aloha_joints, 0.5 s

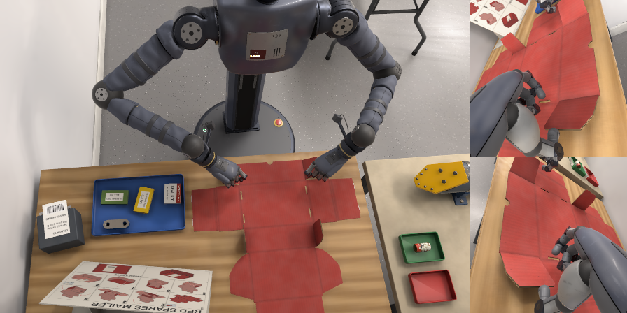R joints 33 60 -61 121 63 -43 -10, 408 -144 44, 4 7 -100, 46 88 9, 32, tips 14 13 108, 16 78 107, 6 44 74, -10 41 66, -22 40 60. L joints 12 45 -26 115 68 -65 -34, 424 166 44, 4 -7 -100, -38 92 -8, 32, tips 15 -14 108, 16 -78 107, 6 -43 74, -10 -41 66, -22 -40 60. Torso joints 698. Base. Camera 923 -246 1383, -40 9 -91, 14 99 4
[0.205, 0.785, -0.461, 2.009, 1.188, -1.129, -0.601, 0.33, 0.015, -0.014, 0.108, 0.016, -0.078, 0.107, 0.006, -0.043, 0.074, -0.010, -0.041, 0.066, -0.022, -0.040, 0.060, 0.570, 1.040, -1.056, 2.103, 1.098, -0.748, -0.181, 0.34, 0.014, 0.013, 0.108, 0.016, 0.078, 0.107, 0.006, 0.044, 0.074, -0.010, 0.041, 0.066, -0.022, 0.040, 0.060, 0.698, 0.000, 0.000, 0.000]

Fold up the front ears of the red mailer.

[0.185, 0.615, -0.518, 2.131, 0.820, -1.120, -0.209, 0.27, 0.018, -0.019, 0.105, 0.016, -0.078, 0.107, 0.006, -0.043, 0.074, -0.010, -0.041, 0.066, -0.021, -0.040, 0.060, 0.508, 0.833, -1.013, 2.183, 0.636, -0.901, 0.319, 0.28, 0.019, 0.019, 0.105, 0.016, 0.078, 0.107, 0.006, 0.043, 0.074, -0.010, 0.041, 0.066, -0.021, 0.040, 0.060, 0.697, 0.000, 0.000, 0.001]
